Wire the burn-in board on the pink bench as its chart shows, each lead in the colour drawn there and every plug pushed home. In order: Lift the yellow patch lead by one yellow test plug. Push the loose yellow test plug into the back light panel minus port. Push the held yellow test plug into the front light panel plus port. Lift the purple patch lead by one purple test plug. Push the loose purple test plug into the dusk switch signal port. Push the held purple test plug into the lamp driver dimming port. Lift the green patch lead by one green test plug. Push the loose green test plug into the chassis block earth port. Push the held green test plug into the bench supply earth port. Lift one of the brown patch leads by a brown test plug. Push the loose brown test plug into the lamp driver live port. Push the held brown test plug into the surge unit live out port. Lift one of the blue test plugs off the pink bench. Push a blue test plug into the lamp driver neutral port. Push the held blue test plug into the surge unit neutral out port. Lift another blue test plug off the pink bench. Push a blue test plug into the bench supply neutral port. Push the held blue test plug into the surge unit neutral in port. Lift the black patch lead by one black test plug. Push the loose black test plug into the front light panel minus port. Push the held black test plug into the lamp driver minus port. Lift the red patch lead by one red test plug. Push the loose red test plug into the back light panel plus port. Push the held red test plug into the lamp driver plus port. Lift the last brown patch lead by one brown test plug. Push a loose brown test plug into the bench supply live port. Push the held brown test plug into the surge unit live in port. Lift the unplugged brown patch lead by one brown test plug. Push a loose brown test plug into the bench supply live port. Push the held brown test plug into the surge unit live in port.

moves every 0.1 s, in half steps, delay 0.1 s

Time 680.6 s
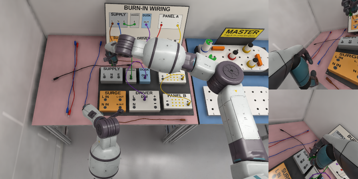C565 R493742399507599491452511587000t520547653i535569655m508563653e612685348 L468771330498599512582508443014t524466633i526418635m508445593e483791218

R513554488530456483500 L503592475482492498500e518508464
R515562488530456483500 L502584488490496498500e514508462
R517574494529458485500 L500568494
R518578498524464487500 L501546498
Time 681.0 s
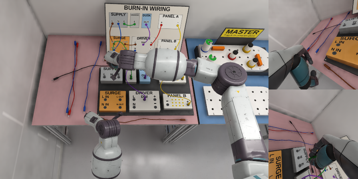C565 R496753398518597516428502569000t520547653i534569655m508563653e617687348 L468789325500600500585500447014t524466633i526418635m508445593e486793211

R516580504516476491500e515530495 L500526500
R512576507510486495500e508530495
R507562509
R504550506
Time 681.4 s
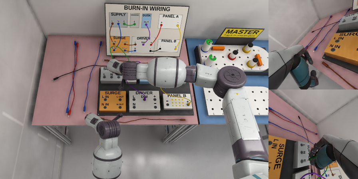C565 R499769400520593530418499557000t520547653i534569655m508563653e620693347 L468794325500600500585500447014t524466633i526418635m508445593e487793208

R503526503
R501508503
hold
hold
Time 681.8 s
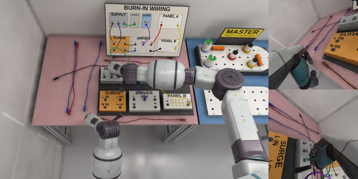C565 R500773401520593530418499557000t520547653i534569655m508563653e620697347 L468794325500600500585500447014t524466633i526418635m508445593e487793208

hold
hold
hold
hold
L498500499
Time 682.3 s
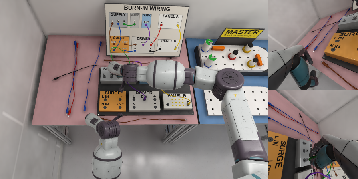C565 R499773401520593530418499557000t520547653i534569655m508563653e620697347 L468794325500600500585500447014t524466633i526418635m508445593e487793208

hold
hold
hold
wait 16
R505510498501500513500 L510502514500508500500
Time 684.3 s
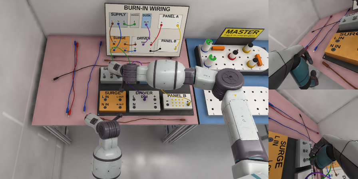C565 R500773400520593530418499557000t520547653i534569655m508563653e620697347 L468794325500600500585500447014t524466633i526418635m508445593e487793208

R510522495504500525500 L519506530500516500500
R514530497505500527500 L526510539500522500500
R510522502504498523500t502508498i498493498 L527510542500522500500
R504514506t502509498m500498499 L522514534500518500500
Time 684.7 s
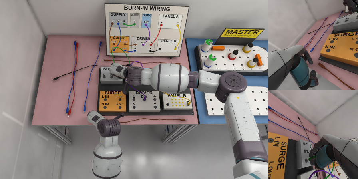C565 R500777400508594532418488557000t520547653i534569655m508563653e627703345 L471795330500600500579500439014t524466633i526418635m508445593e486793210

R498512506500500504500i498492498 L513520522501512498500
R497512503t502506499i499493498m500499500e496502500 L503522510
R498514499 L499522502
Rt502507498 L501512498502502501500
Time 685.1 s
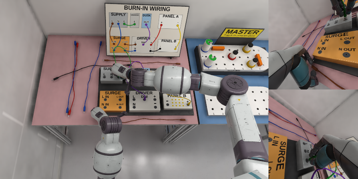C565 R500780401503595533419483556000t520547653i535569656m509563654e630706344 L474799335500600499573499432014t524466633i526418635m508445593e485792212

R502504501i498493498m500498499 L503504499
L500502500500500500500
hold
R500502500t502508498i498492497m500497499
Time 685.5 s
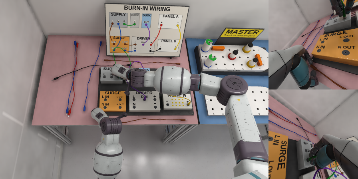C565 R501780401502594533419483556000t520547653i535569656m509563654e630707344 L475800335500600500573500432014t524466633i526418635m508445593e485792211

Rt502509497
Rt502510497i498492497
Rt503512496i497491497m499496498
R499510502t503517494i497488496m499494497 L500502500i499499500
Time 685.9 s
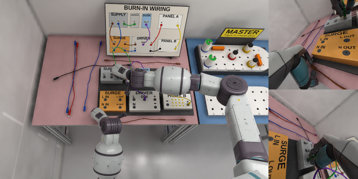C565 R501781401502594533419483556000t520548653i535568656m509563654e630707344 L474800335500600500573500432014t524466633i526418635m508445593e485792211

R499520502t503518494 Lt500499500i500501500
R500528500t503515495i497489496 Lt500495500i501504500
R502526501t504516494i496489495
R501524503i496489496 L501502503i500504500
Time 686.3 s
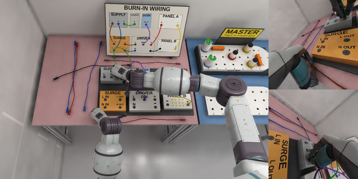C565 R500783401502594533419482556000t519550652i535567656m508562653e629708343 L474800335500600500573500432012t524465633i526419635m508445593e486792211

Lt500501500i500501500
Rt504515495 Lt500498498i500504498m501500497
Lt500494497i501507497m501501496
R500512504t504508498i498496498m500500499 Lt500492497i501508497m500500496
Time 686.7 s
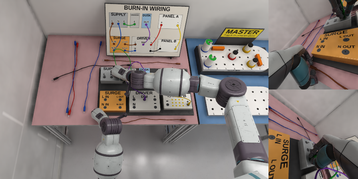C565 R500784400502594533419482556000t519550652i535567655m508562653e629709343 L475801334500600500573500432009t524463633i526422635m508445592e486792211

R502510505t503495500i500504499m501510501 Lt500497500i500503500m500500496
R500506504t503487501i500513500m501512500 Lm500500496
R500502504t502485501m500511500 Lt500499501i500501501m500500496
R499494502t501486501i499510499m500514501 Lt500498500i500502500m500500496
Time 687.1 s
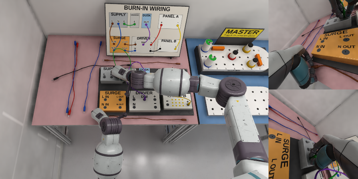C565 R501784401502595532419483556004t521546652i535573655m509569653e629709343 L475801335500600500573500432001t524458632i527428633m509446587e486793211

R500492500t500489501i499503499m500509501 Lm500500496
R500492500t500493501m500504501 Lt501497499i501503499m500500496
R500492500t500499501 Lm500500497
Rt500503500i500499500 Lt500497499m500499498
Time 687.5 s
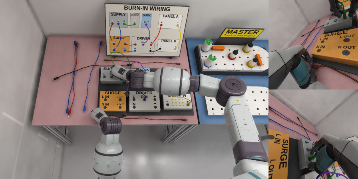C565 R500783401503594533419483556029t521532653i534581654m509581654e629709343 L475801335500600500573500432000t524457632i527429634m509446581e486793211

Rt500504500 Li500503499m500499498
Lt500496499m500499499
hold
Rt500501500
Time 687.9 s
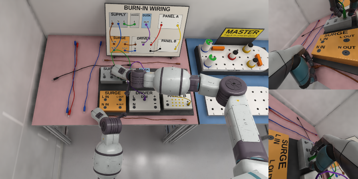C565 R501782401503594533419483556025t522535653i534580654m509580654e630708343 L475801335500600500573500432000t524457632i527429634m509444579e486793211

Li501504499
hold
hold
hold
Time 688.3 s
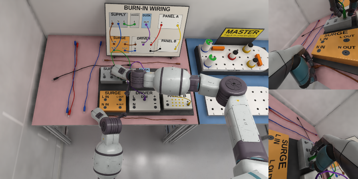C565 R501782401503594533419483556024t522536653i534580654m509580654e629708343 L475801335500600500573500432000t524456633i527429635m509444579e486793211

hold
hold
hold
hold
hold
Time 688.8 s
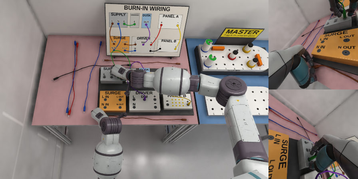C565 R501782401503594533419483556024t522536653i534580654m509580654e629708343 L475801335500600500573500432000t524456633i528429635m509444579e486793211

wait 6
R500500500497500501500t500501500i500501500
R500496504490498503500t500504500i500497500m500497500 Lt501496499i500504498
R501490509481498506500t500503499i499500500m500499500e502470507
R502484511472496507500t500508498i499497499m500497499e500460511
R502482511465496508500t500501500i500499500m500498500e498462510
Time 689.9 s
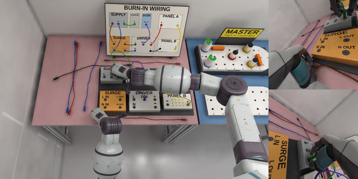C565 R500782401500596527419485556020t522538653i534579654m509579654e630706344 L475801335500600500573500432000t524456633i527429635m509444579e486793211

R500484511467496509500t500502500m500499500e497474508
R499486508476496508500t500507498i500497499m500497499e497482503
R499492504488498504500t500498500i500499500m500500501
Rt499500500m500499500
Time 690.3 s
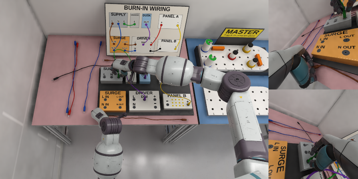C565 R500779402494600506418492557013t522543652i533577654m509577654e629700345 L475801335500600500573500432000t524456633i527429635m509444579e486793211

Rt500504499i500499500m500498499
Rt500499501i500500501m500499500
Rt500500502i500497501m500497501
Rt500500502
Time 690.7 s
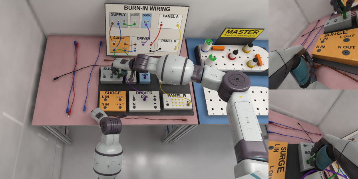C565 R500778402494600504418493557010t522545652i533576654m509575653e629700345 L475801335500600500573500432000t524456633i527429635m509444579e486792211

Rt500504500i500494500m500495500
Rt500506500i500494500m500495500
Rt500505500i500494500m500495500
Rt500499500i500493500m500495500
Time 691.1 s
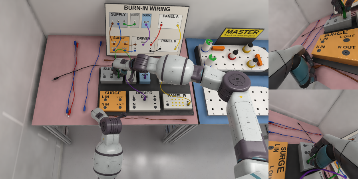C565 R500778402494600504418493557004t521546654i533571655m509570655e629700345 L475801335500600500573500432000t524456633i527429635m509444579e486792211

Ri500493500m500495500
Ri500498499m500495500
Rm500495500
Rt501508498i499494498m500498498
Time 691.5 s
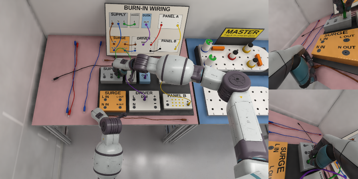C565 R500778402494600504418493557000t521545654i534565655m509564655e629699345 L475801335500600500573500432000t524456633i527429635m509444579e486792211

Rt501510497
Rt501508498
Rt501507498
Rt502508498m500499499
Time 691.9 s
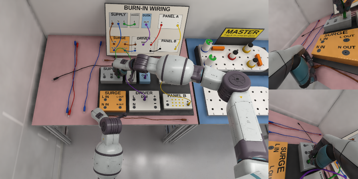C565 R500778402494600504418493557000t521548653i534563655m509563653e629700345 L475801335500600500573500432000t524456633i527429635m509444579e486792211

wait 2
Ri498495498
hold
R501502503
hold
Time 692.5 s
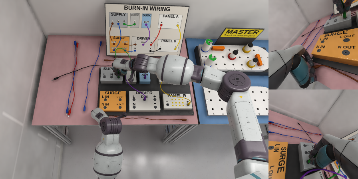C565 R500778402494600504418493557000t521548653i534563655m509563653e629700345 L475801335500600500573500432000t524456633i527429635m509444579e486792211

Rt502509497i499494498m500498499
Rt502510497m500497499
Rt502512496i498493497m499496499
Rt502514495i497492497m499496498
Rt502516495i497492497m499495498
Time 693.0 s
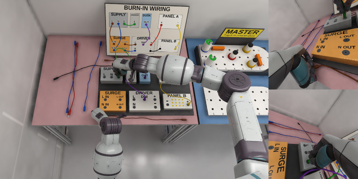C565 R500778402494600504418493557000t521549653i534562655m509562653e629700345 L475801335500600500573500432000t524456633i527429635m509444579e486792211

R499502502t503516494i497491496
R499504502i498491497m500495498
R501506503t503516494
R501506503
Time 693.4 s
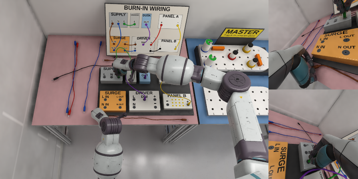C565 R500778402494600504418493557000t520550652i534561654m509561653e629700345 L475801335500600500573500432000t524456633i527429635m509444579e486792211

R499510502m499494497
R499512502t502512496i498497498m499496498
R499516504t502507498i499500500m499498499
R500520504498500499500t502504499i500503501m500499500
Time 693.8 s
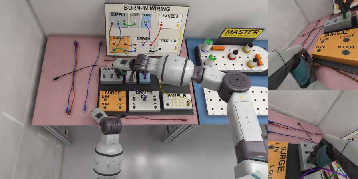C565 R500779402494600504418492557000t520551652i532556653m509562653e629700345 L475801335500600500573500432000t524456633i527429635m509444579e486792211

R500526504m500499500
R500530504
R500532504
R500534504
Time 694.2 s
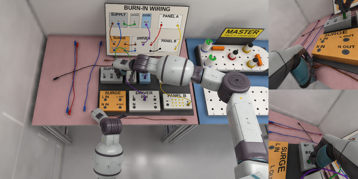C565 R500779402494600504418492557000t519551652i532555653m509561653e628700345 L475801334500600500573500432000t524456633i527429635m509444579e486792210

R500536506
hold
R497522508t504502500i502508503m501504502
R497500509t504496501i503514504m501510502 Lt501495498i501505497
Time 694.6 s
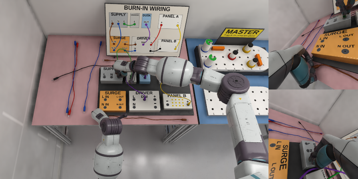C565 R501783401494600503418493557000t518549652i531553651m508560653e628703345 L475801334500600500573500432000t524456633i527429635m509444579e486793210

R497496509t504489500i504525504m501513501 Lt501496499i501505498
R494494511t504487501i504525503m501518502
R493494512t505490501i503530503m500513501
R491496514i504531505m500513501 Lt501496498
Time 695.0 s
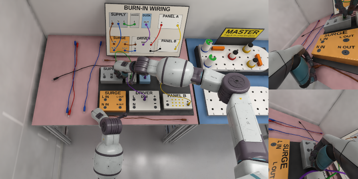C565 R502782401494600504418493556003t519540653i531555648m509572654e629702345 L475800334500600500573500432000t524456633i527430635m509444579e486793211

R496504511505502498500i501525503m500506500
R498502499514502497500i499505501m500501500
R500494494524502494500i499496501m500497500 Lt501495498
R499494491525504495500i500493501 Lt501494498i501505497
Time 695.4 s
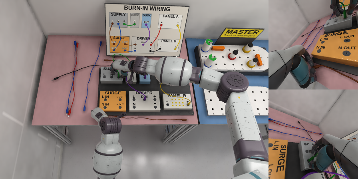C565 R500782403495600508418491557029t522536653i534588654m509584655e629702345 L474801335500600500573500432000t524456633i527430635m509444579e485792211

R498498495519502494500i500495500m500498500 Lt501495498
R498502499510502497500 Lt501496498i501504497
hold
hold
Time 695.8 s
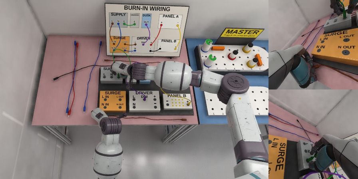C565 R500780402499598521419487557024t522536653i534580655m509581655e629703344 L475801335500600500573500432000t524456633i527430635m509444579e486792211

hold
hold
hold
R501502498
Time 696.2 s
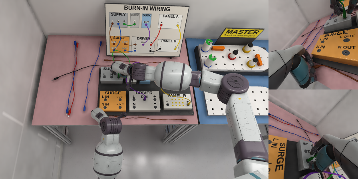C565 R500780402499598522419487557024t522536653i534580655m509580655e629703344 L475801335500600500573500432000t524456633i528430635m509444579e486792211

hold
hold
hold
hold
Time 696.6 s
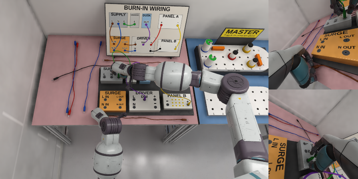C565 R500780402499598522419487557024t522536653i534580655m509580655e629704344 L475801335500600500573500432000t524456633i528430635m509444579e486792211

hold
hold
R500500500
hold
hold
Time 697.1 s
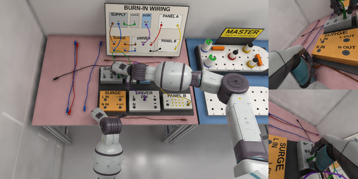C565 R500780402499598522419487557024t522536653i534580655m509580655e629704344 L475801335500600500573500432000t524456633i528430635m509444579e486792211

hold
hold
hold
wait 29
R501496503489498502500t500502500i500497500m500498500e499482504
